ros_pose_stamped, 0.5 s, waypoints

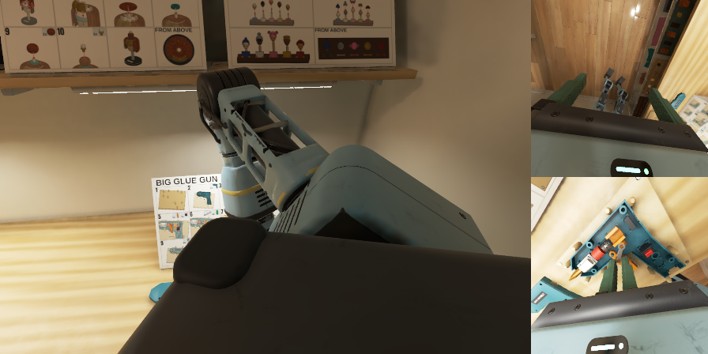R 190 -405 56, -1 0 -100, -100 3 1, 10. L 456 252 429, 0 -1 -100, 41 -91 0, 110. Base. Head -70 34. Camera 71 -84 661, 28 -78 -55, -94 -34 0
right_pose: {position: {x: 0.1898, y: -0.4047, z: 0.0557}, orientation: {x: 0.695, y: -0.719, z: -0.003, w: 0.004}}
right_gripper: {position: 0.0096}
left_pose: {position: {x: 0.4559, y: 0.2520, z: 0.4289}, orientation: {x: 0.978, y: 0.210, z: 0.000, w: 0.003}}
left_gripper: {position: 0.1100}
base: {forward: 0.0000, left: 0.0000, turn_left: 0.000}
head: {pan: -1.226, tilt: 0.585}

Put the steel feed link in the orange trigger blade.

right_pose: {position: {x: 0.1898, y: -0.4047, z: 0.0537}, orientation: {x: 0.695, y: -0.719, z: -0.003, w: 0.002}}
right_gripper: {position: 0.0069}
left_pose: {position: {x: 0.4558, y: 0.2517, z: 0.4302}, orientation: {x: 0.978, y: 0.210, z: 0.000, w: 0.001}}
base: {forward: -0.0001, left: 0.0000, turn_left: -0.001}
head: {pan: -1.225, tilt: 0.585}
